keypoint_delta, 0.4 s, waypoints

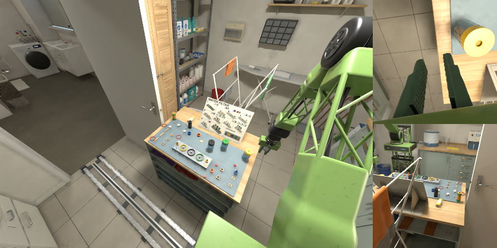R 529 775 508, 0 100 0, -89 0 45, 26. Base. Head 31 44. Camera 1767, 0 70 72, 100 0 0

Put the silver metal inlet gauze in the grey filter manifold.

R500500500 B498467604
